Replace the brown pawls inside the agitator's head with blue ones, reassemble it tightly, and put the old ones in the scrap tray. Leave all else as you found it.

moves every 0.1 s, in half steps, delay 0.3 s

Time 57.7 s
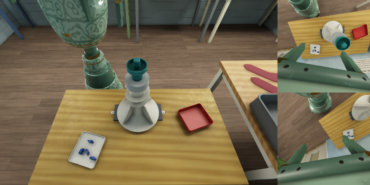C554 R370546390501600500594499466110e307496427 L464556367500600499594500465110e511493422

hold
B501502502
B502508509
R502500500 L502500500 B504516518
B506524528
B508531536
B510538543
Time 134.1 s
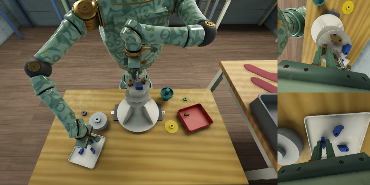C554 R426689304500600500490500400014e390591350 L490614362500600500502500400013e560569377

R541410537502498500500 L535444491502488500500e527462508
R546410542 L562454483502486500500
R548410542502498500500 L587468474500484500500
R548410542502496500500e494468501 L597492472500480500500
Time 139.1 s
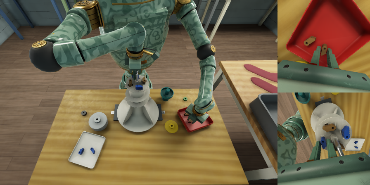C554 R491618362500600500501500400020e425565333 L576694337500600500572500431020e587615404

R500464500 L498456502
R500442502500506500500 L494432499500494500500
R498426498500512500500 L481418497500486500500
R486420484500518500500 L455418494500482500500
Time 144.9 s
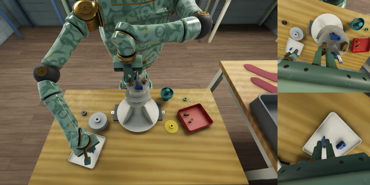C554 R433683294500600500419499442013e398595346 L484609352500600500600500501013e551561377

R546418554502516500500 L555430503e544460512
R546418556502518500500 L585464502e572482512
R548420556500518500500 L601498500e589506514
R548420554502516500500 L601524500e591528516
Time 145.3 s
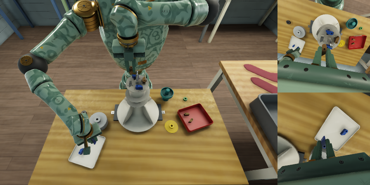C554 R440667303500600500413499450013e391585348 L490594352500600500600500501013e556550379

R546418554502516500500 L593550501
R546418556502516500500 L583568503
R546418556500518500500 L575578502
R546418554500518500500 L571580502
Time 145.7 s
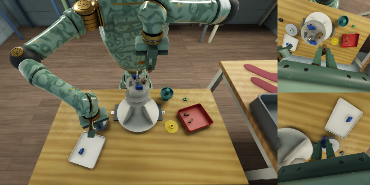C554 R451648316500600500407500463013e388579349 L513599352500600500600500501013e575555382

R548420556502516500500 L571580502e556574527
R548420558502516500500 L571580502
R551424560502518500500 L571580502
R553428563502518500500 L571580502500502500500
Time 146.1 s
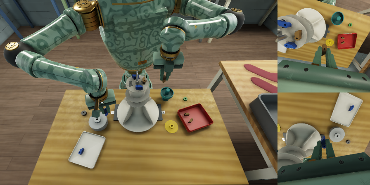C554 R461630328500600499403500475013e390574347 L528617352500600500600500502013e589570387

R556434569502516500500 L571580502
R558440571500516500500 L569578503e533566546
R558450571500516500500 L569578501e527564549
R555460565502514500500 L571580500e523558549
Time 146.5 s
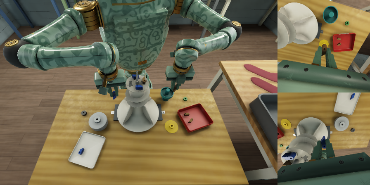C554 R472616342500600499401500488013e399569341 L544635352500600500600500501013e599584396

R544472553502512500500 L571580502500500500500e521552548
R530482538502508500500 L569580503e516548546
R515490520 L569578501
L569578501
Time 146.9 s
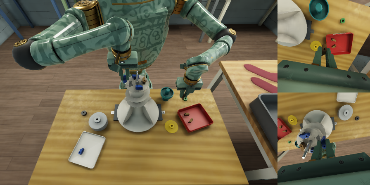C554 R481608354500600500400500497013e413566336 L558650352500600500600500501013e604597407

L569578503
R500500500 L567578501
L561584500
L548586499
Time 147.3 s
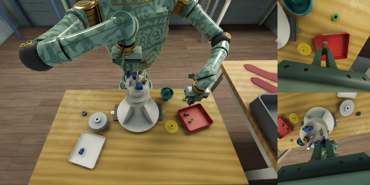C554 R483607356500600500400500499013e416566335 L575670352500600500600500501013e606605416

L528578500
L510568501
L498550498
L496532499500500500500
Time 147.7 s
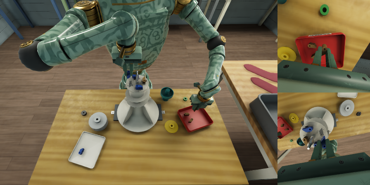C554 R483607356500600500400500498013e416566335 L584686352500600500600500501013e603612419

L498516500
hold
hold
hold
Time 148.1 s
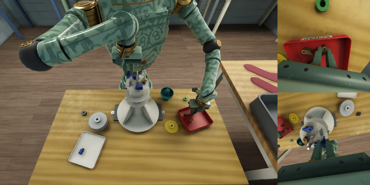C554 R483607356500600500400500498013e416566335 L584694352500600500600500501013e600616418

R504512487
R507524477 L500502500500500500510
R507526477 L500502500500500500507
R506524485
R501524494 L498498500
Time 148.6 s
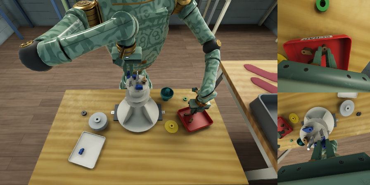C554 R484610354500600501400500498013e415567335 L584694352500600499600500501016e600616418

R500524500
R500522502
R500520500
R498512500
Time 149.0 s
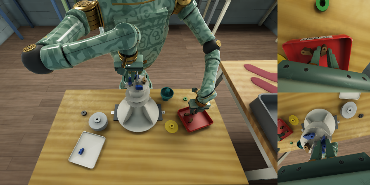C554 R485615351500600500400500498013e415570335 L584694352500600500600500501020e600616418

hold
hold
R498504500500502502510
R498504500500502502506
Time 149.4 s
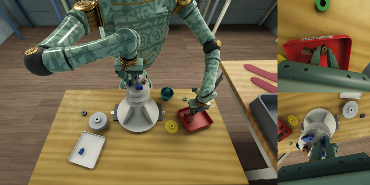C554 R485618351500600500400500498013e415572335 L584694352500600500600500501020e600616418

R500504502498500500500
R500500502
R500488502 L500488502
R500468500 L500468500
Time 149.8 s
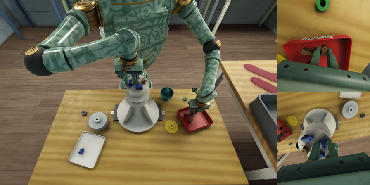C554 R485618351500600500400500499019e415572335 L584694351500600500600500501020e600616418

R491462491500502500500 L496444501
R471468478500504500500 L490422501
R448486459502506500500 L476410501
R430508443502508500500 L452412503
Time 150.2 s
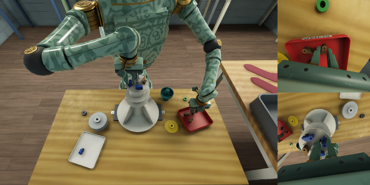C554 R485614351500600500400500499019e414569335 L584689351500600499600500501020e602613419

R421526436500510500512 L436416503
R419536437498508500500 L432416503
R423546438498508500500 L430416504
R427556441500508502500 L430418504
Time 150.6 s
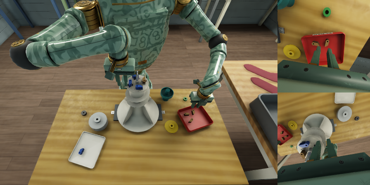C554 R473613341500600501400500504019e399569341 L576671352500600499600500501020e606606417

R432568447500508502500 L430418504
R439576452498508500500 L432416503
R443580455498508500500 L430416504
R443580455498508500500 L428418504500498500500
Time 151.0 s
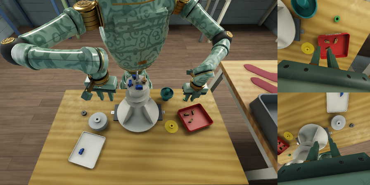C554 R457624328500600501401500510031e387573349 L562653353500600499600500501020e605598409

R443582453498510500500 L426422504
R443582453498510500500 L424426504
R443582455498508500500 L420432505
R445582455498508500500 L414438506e447450451
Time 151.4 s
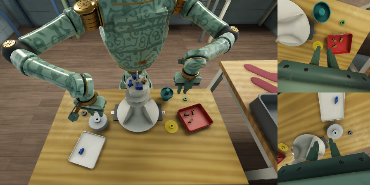C554 R443644316500600501402500518031e382578354 L544633354500600499600500502020e601586399

R445582455498508500500 L408444505e437454452
R445582455498508500500 L406450505e429454455
R447578455498508500500 L406458507500500500500e426458460
R450576456498508500500 L408466507e422468464
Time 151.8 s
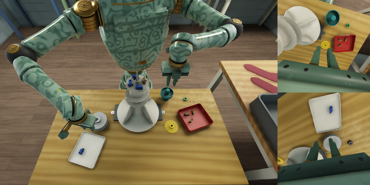C554 R432659307500600501403500523031e382583355 L528621355500600500600500502020e589574388

R459564463498506500500 L420474505
R470546474498504500500 L442484504
R484528484 L466492503
L486496502
